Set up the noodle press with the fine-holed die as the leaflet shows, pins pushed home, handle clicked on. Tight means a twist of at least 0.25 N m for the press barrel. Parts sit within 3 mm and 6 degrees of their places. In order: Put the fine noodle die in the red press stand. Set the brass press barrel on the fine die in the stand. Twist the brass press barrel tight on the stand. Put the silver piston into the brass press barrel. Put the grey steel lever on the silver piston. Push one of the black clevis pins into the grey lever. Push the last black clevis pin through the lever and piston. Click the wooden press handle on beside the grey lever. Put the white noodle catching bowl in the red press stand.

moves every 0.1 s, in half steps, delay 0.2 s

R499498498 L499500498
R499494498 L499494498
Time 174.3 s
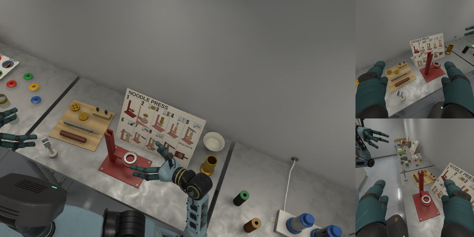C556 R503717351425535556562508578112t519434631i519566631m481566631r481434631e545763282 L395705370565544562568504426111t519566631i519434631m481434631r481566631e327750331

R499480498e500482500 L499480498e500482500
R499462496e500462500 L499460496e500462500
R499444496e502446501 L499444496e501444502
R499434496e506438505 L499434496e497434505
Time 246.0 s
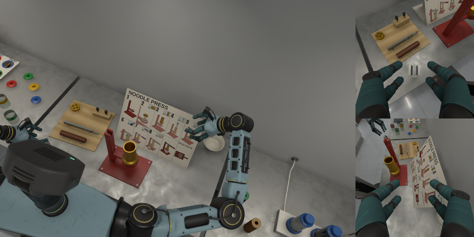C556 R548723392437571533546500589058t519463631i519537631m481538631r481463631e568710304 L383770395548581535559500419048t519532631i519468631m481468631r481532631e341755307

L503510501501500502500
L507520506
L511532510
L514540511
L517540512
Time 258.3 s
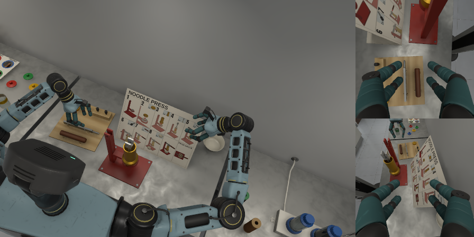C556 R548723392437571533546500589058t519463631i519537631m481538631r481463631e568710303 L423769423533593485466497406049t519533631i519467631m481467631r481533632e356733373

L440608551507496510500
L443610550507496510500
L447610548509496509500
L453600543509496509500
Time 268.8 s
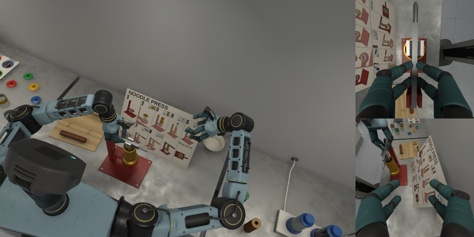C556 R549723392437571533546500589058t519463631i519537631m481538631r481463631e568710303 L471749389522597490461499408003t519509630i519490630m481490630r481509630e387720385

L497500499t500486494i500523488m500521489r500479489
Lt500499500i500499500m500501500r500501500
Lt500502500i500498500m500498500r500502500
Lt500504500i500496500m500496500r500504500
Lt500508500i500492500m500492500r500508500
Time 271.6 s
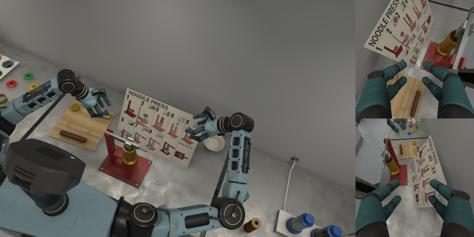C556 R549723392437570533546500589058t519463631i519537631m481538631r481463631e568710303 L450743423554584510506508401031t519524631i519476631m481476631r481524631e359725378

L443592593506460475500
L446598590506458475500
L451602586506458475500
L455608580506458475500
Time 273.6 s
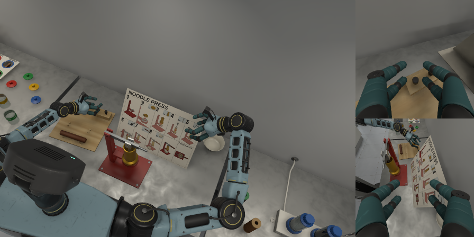C556 R548723392437571533546500589058t519463631i519537631m481538631r481463631e568710303 L431795463560554559570500429031t519524631i519476631m481476631r481524631e362748365

L505520502
hold
hold
hold
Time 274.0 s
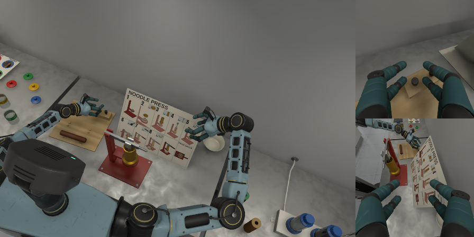C556 R548723392437571533546500589058t519463631i519537631m481538631r481463631e568710303 L432798464560554559570500429031t519524631i519476631m481476631r481524631e365749366

hold
Lm500508500r500493500
Lm500508501r500492501
Lm500508501r500492501
Lm500509500r500491500
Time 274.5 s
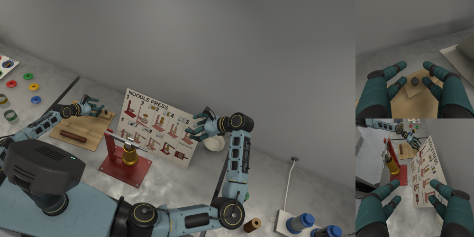C556 R548723392437571533546500589058t519463631i519537631m481538631r481463631e568710303 L433799464560554559570500429031t519524631i519476631m481479631r481521631e365749366

Lm500510499r500491499
hold
Lm500511497r500489497
Lm500512497r500487497
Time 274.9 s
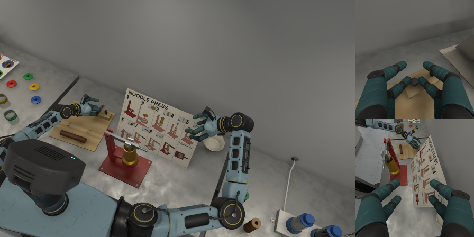C556 R548723392437571533546500589058t519463631i519537631m481538631r481463631e568710303 L433799464560554559570500429031t519524631i519476631m481486632r481514632e365749366

hold
Lm500512496
hold
hold
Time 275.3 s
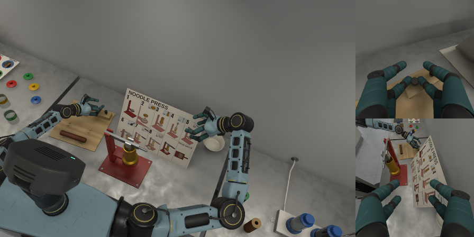C556 R548723392437571533546500589058t519463631i519537631m481538631r481463631e568710303 L433799464560554559570500429031t519524631i519476631m481487633r481513633e365749366

L497488499
L499474498
L498456496
L498444496
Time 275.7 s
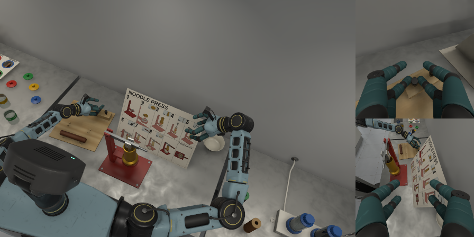C556 R548723392437571533546500589058t519463631i519537631m481538631r481463631e568710303 L433798464560554559570500429031t519524631i519476631m481487633r481513634e365749366

L498444495
L498450496
L498468496
hold
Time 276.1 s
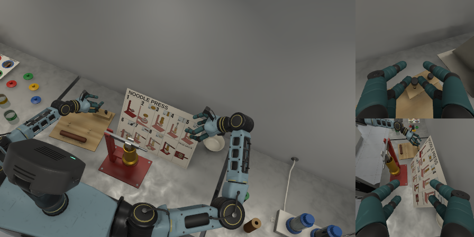C556 R548723392437571533546500589058t519463631i519537631m481538631r481463631e568710303 L432789464560554559570500429031t519524631i519476631m481487633r481513634e361747366

hold
L499496498
hold
hold
hold
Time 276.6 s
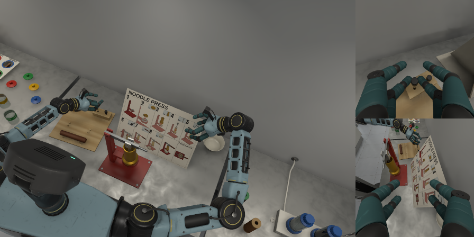C556 R548723392437571533546500589058t519463631i519537631m481538631r481463631e568710303 L433787464560554559570500429031t519524631i519476631m481487633r481513634e360747366

hold
L497488473512506503500
L495476445525510506500
L493464411541514508500
L496454388550518508500
L502448372553522507500
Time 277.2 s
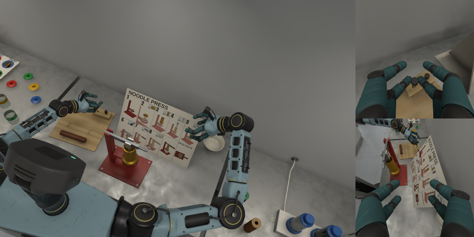C556 R548723392437571533546501589058t519463631i519537631m481538631r481463631e568710303 L432785458560550562567510427031t519524631i519476631m481487633r481513634e354748361

L507448365554522504500
L512450365554522502500
L514452364553522500500
L516454365552522499500
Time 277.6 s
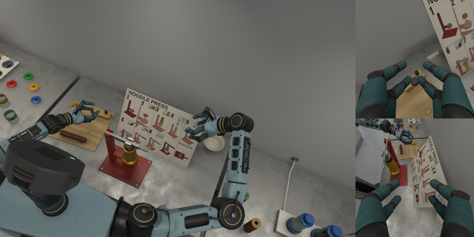C556 R548723392437571533546500589058t519463631i519537631m481538631r481463631e568710303 L433777438566533568558534426031t519524631i519476631m481487633r481513634e344751345

L518454365552522499500
L520456364549522498500
L523456365549522498500
L523458367551522497500
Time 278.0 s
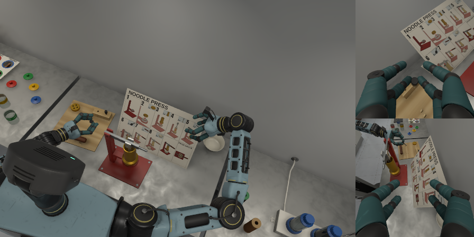C556 R548723392437570533546500589058t519463631i519537631m481538631r481463631e568710304 L436769416574515566550554432031t519524631i519476631m481487633r481513634e339753328

L526458368553522496500
L529458369554524498500
L532458372556526499500
L534456375559530500500
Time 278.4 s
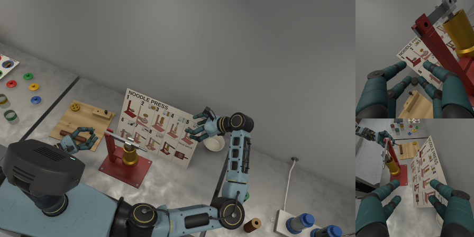C556 R548723392437571533546500589058t519463631i519537631m481538631r481463631e568710304 L440762395581497558543571444031t519524631i519476631m481487633r481513634e337753314

L537458382563532503500
L537460402566534505500e487488519
L536464424565534508500
L531470453560532510500
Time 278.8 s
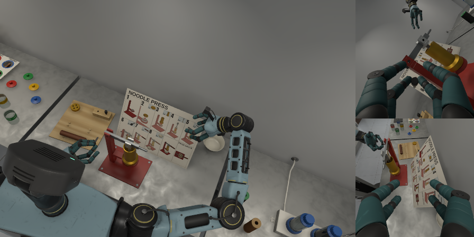C556 R548723392437571533546500589058t519463631i519537631m481538631r481463631e568710304 L447755376589482541534587465031t519524631i519476631m481487633r481513634e335750312

L524478476549526511500
L514486492535518509500
L505494498
hold
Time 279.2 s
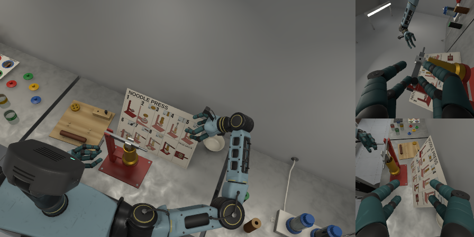C556 R548723392437571533546500589058t519463631i519537631m481538631r481463631e568710304 L451751370595478522525596486031t519524631i519476631m481487633r481513634e334749320

hold
hold
hold
hold
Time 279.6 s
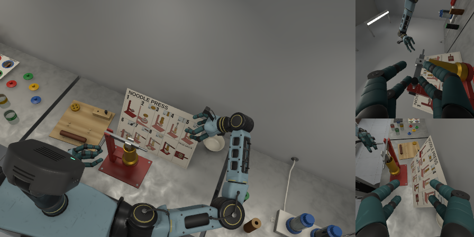C556 R548723392437571533546500589058t519463631i519537631m481538631r481463631e568710304 L452751370596478519524597490031t519524631i519476631m481487633r481513634e334749322

hold
hold
L499498498
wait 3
L502498505500502500500
L506496513
L508494518500502500500
L507496521
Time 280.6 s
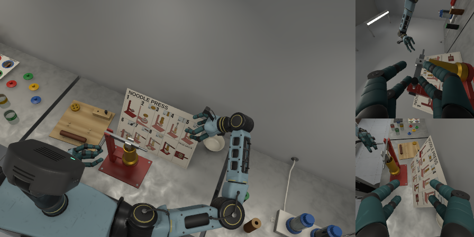C556 R548723392437571533546500589058t519463631i519537631m481538631r481463631e568710304 L452750371596479518524597489031t519524631i519476631m481487633r481513634e334749324

L507496521
L508498523
L510500526
L511498530
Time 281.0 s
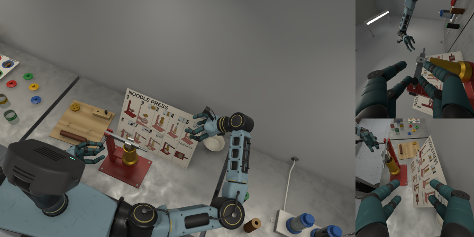C556 R548723392437571533546500589058t519463631i519537631m481538631r481463631e568710304 L454750374596479518524597489031t519524631i519476631m481487633r481513634e336750327

L513498534
L513498534
L510498528
L507500521
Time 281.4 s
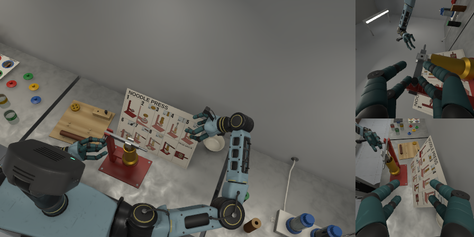C556 R548723392437571533546500589058t519463631i519537631m481538631r481463631e568710304 L456750379596478518524597489031t519524631i519476631m481487633r481513634e338752332

L506500513
L504500509
hold
hold
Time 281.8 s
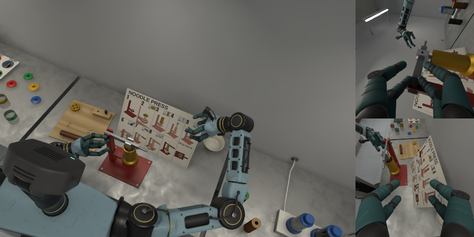C556 R548723392437571533546500589058t519463631i519537631m481538631r481463631e568710303 L458750383596478517524597489031t519524631i519476631m481487633r481513634e340752334

hold
hold
Lm500491500r500510500
Lm500492499r500509499
